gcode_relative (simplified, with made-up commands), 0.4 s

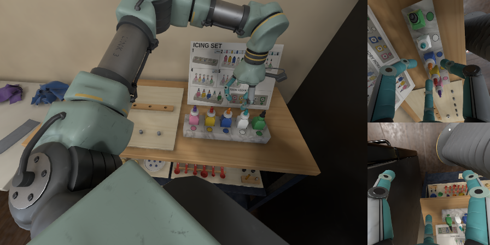R 334 -255 1122, 0 0 -100, 0 100 0, 142, tips 0 -82 147, 71 41 147, -71 41 147. L 539 172 1044, 1 0 -100, -68 -74 0, 55, tips 0 36 147, 30 -19 147, -30 -17 147. Base. Head 41 49. Camera 85 49 1403, 50 43 -75, 65 -76 0

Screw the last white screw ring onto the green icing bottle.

T1 G91 G1 X0.2 Y1.0 Z0.2
T2 G91 G1 X-60.8 Y77.5 Z-16.7 A0.4 B-0.1 C27.0 S56.7
T2 M100 (middle) -0.4 -1.0 0.0
